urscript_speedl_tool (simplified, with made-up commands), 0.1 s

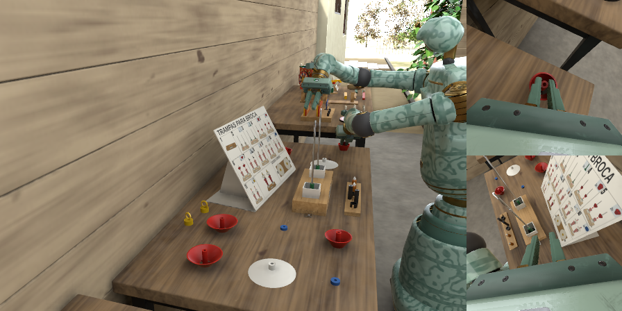R 298 316 1497, -36 74 -58, -84 1 54, 21. L 526 555 1770, 3 73 68, 100 2 -6, 13. Base. Camera 1344, -1 33 95, 100 2 0

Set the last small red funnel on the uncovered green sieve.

right: speedl(in_tool([-0.082, 0.052, 0.011, -0.04, -0.31, 0.02]), a=5)
right: rq_move(206)
left: speedl(in_tool([0.019, -0.034, -0.115, -0.02, 0.06, -0.02]), a=5)
left: rq_move(232)
set_base([0.000, 0.000, 0.00])
